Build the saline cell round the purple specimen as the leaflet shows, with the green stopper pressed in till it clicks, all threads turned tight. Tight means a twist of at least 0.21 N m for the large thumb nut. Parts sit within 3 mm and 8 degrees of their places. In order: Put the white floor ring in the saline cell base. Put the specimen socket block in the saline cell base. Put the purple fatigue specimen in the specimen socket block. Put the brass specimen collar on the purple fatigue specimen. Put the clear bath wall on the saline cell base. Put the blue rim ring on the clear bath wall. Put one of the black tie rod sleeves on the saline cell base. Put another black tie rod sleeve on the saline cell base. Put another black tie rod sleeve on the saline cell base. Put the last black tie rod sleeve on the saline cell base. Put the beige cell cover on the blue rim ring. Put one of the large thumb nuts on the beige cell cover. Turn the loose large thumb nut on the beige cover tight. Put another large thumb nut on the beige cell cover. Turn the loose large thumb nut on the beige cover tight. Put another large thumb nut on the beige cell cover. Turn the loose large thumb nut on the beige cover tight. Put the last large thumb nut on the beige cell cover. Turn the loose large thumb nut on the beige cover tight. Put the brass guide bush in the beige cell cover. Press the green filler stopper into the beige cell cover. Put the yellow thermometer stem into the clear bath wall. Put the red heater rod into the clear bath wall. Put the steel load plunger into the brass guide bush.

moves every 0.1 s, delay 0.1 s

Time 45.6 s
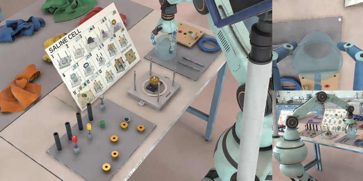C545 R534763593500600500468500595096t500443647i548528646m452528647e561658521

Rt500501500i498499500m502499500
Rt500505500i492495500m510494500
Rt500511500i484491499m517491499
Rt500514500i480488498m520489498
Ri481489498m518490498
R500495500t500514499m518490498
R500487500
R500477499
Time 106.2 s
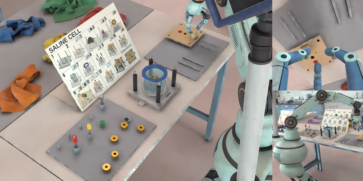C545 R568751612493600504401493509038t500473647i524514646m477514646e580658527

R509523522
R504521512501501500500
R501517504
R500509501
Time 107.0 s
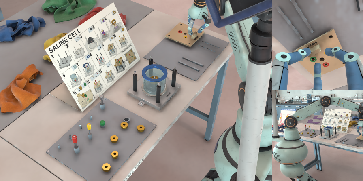C545 R571762618493600505401493511038t500473647i524514646m477514646e581669533

R499520500
R499515500
R499509499
hold
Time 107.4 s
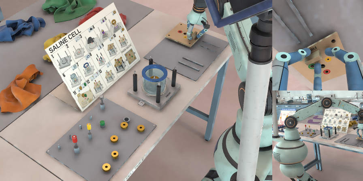C545 R570769618493600505401493511038t500473647i524514646m477514646e581672534

hold
Rt500505500i497498500m504498500
hold
Rt500505500m504498500
Rt500505500i497498500m504497500
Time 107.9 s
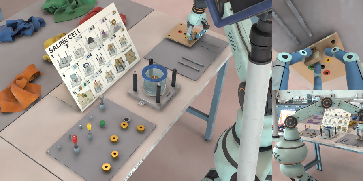C545 R570769618493600505401493511031t500478647i522512646m479512646e581672534

Rt500505500i497498500m504497500
Rt500505500i497498500
Rt500505500i497498500m504498500
Rt500500499i497498501m504498500
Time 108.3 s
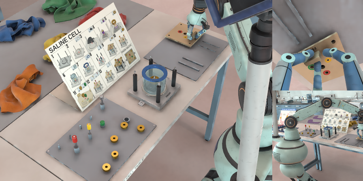C545 R570769618493600505401493511022t500483647i518510646m483509646e581672534

Rt500499500i497498501m504498500
Ri496498500m504498500
Ri495498500m504498500
Ri495497500m504497500
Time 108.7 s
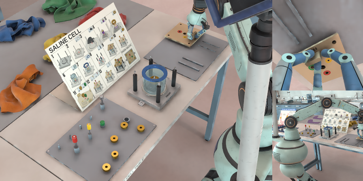C545 R570769618493600505401493511017t500482647i515508647m487507647e581672534

Ri495498500m500499500
Rt500508496i490495494m510494494
Rt500520490i477488483m523487483
Rt500529482i467482470m534481469
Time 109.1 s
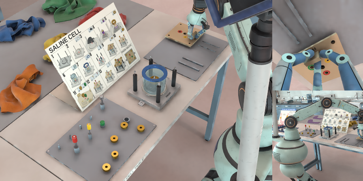C545 R570769618493600505401493511010t500484646i510505646m490506646e581672534

R500499500501500501500t500530480i467481468m535479466
R500498500507501503500i468481469
R501495498512502505500t500527481i469481470
R501487497509501504500
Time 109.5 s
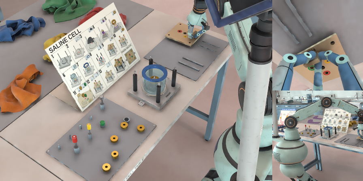C545 R570769618490599512401489511006t500487645i508505644m491507645e581665531

R500480497
R497476492
R493473483
R488471472i469482471m533477466
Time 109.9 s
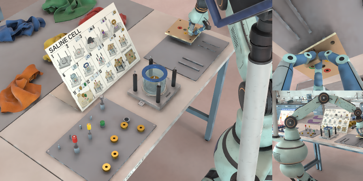C545 R569760615488598517402486511006t500487644i508505644m492507645e581655526

R484473464
R482477459
R481479456
R481482455
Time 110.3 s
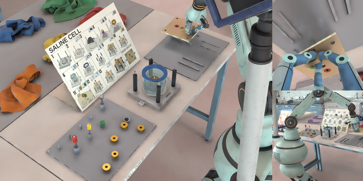C545 R562749600488598518402486511006t500487644i508505644m492507645e577640512

R481483455
R480484455i469483471m533476465
R480485455
R479485453
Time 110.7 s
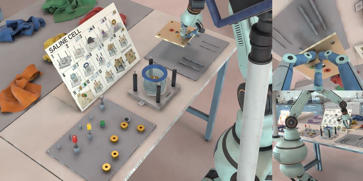C545 R553742580489598518402486511006t500487644i508505644m492507645e575628497

R480485453
R480486454
R480487454
R479488454i469483472m532475465
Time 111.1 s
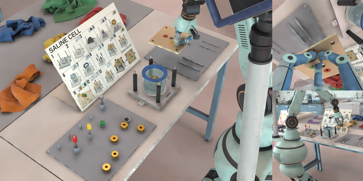C545 R544736560489598518402487511006t500487644i508505644m492507645e575620481

R479489454
R480490454
R480492453
R480495455
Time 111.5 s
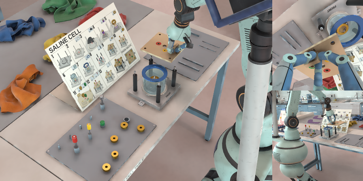C545 R535731540489598518402487511006t500487644i508505644m492507645e578616468

R480498457
R484504464
R488509473
R492512484
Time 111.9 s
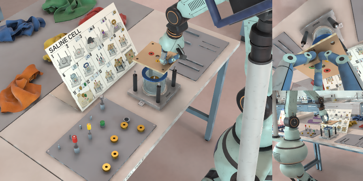C545 R527732523489598518402487511006t500487644i508505644m492507645e580614463

R496513493i469484473m532474464
R499509498
hold
hold
